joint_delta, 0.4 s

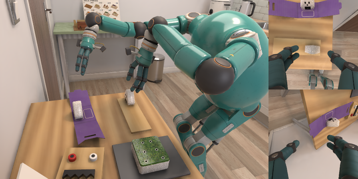R joints 107 23 -38 48 73 -76 -48, 707 75 103, 23 54 -81, -2 83 55, 76, tips 0 -47 145, 12 46 147, -12 46 147. L joints 94 70 -47 127 -106 100 -6, 498 193 99, 37 6 -93, 16 -99 0, 79, tips 0 49 146, 12 -48 147, -12 -47 147. Torso joints 362. Camera 597 863 448, -14 -86 -49, -99 14 5

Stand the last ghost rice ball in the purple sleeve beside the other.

R499500500501500501500501t500500500i500501500m500501500 L500504493507502493505501t500500500i500500500m500500500
